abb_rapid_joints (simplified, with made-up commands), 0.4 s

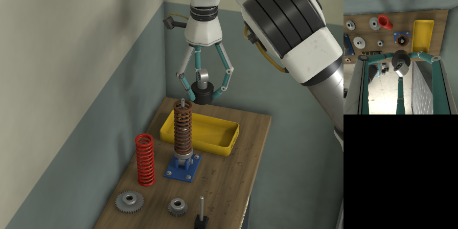R joints 154 -14 127 101 37 70 -127, 546 -386 267, 0 0 -100, -36 -93 0, 47, tips 0 -29 199, 25 17 199, -26 14 199. Torso joints 242. Base. Camera 59 599 1068, 39 -68 -62, -87 -49 -1
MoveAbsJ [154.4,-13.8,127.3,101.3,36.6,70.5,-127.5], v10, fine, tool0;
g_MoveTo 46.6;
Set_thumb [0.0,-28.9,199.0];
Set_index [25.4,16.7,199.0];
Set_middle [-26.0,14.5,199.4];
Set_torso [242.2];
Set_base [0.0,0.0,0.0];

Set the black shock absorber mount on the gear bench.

MoveAbsJ [153.7,-17.9,123.0,108.3,40.1,69.9,-113.9], v80, fine, tool0;
g_MoveTo 31.9;
Set_thumb [0.0,-1.8,191.0];
Set_index [-8.3,-6.6,184.0];
Set_middle [8.9,-5.6,185.4];
Set_base [0.0,0.1,0.0];
